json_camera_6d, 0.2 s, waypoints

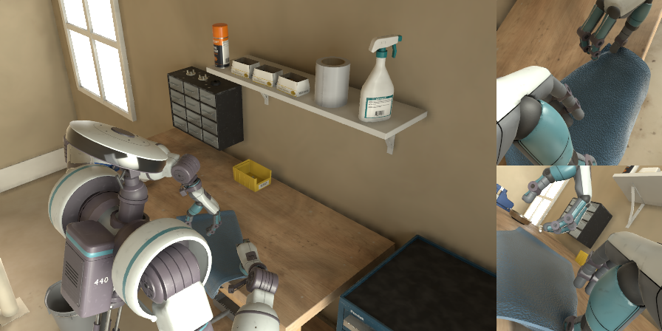R -15 351 1791, -8 38 92, -17 -91 36, 45, tips 22 26 153, 30 91 155, 6 91 155. L -184 236 1844, -33 84 43, -94 -24 -25, 56, tips 21 -20 153, 30 -96 155, 6 -96 155. Camera 1255, -3 -86 -50
{"right": {"position": [-0.015, 0.351, 1.791], "rotation": [-0.981, 0.131, -0.141, -0.174, -0.915, 0.365], "gripper": 0.045, "thumb": [0.022, 0.026, 0.153], "index": [0.030, 0.091, 0.155], "middle": [0.006, 0.091, 0.155]}, "left": {"position": [-0.184, 0.236, 1.844], "rotation": [0.109, 0.481, -0.870, -0.939, -0.238, -0.250], "gripper": 0.056, "thumb": [0.021, -0.020, 0.153], "index": [0.030, -0.096, 0.155], "middle": [0.006, -0.096, 0.155]}}

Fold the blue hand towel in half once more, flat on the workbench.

{"right": {"position": [-0.012, 0.350, 1.798], "rotation": [-0.951, 0.187, -0.246, -0.270, -0.891, 0.365], "gripper": 0.048, "thumb": [0.021, 0.022, 0.153], "index": [0.030, 0.091, 0.155], "middle": [0.006, 0.091, 0.155]}, "left": {"position": [-0.196, 0.206, 1.881], "rotation": [0.007, 0.499, -0.867, -0.977, -0.183, -0.113], "gripper": 0.056, "thumb": [0.021, -0.020, 0.153], "index": [0.030, -0.096, 0.155], "middle": [0.006, -0.096, 0.155]}}
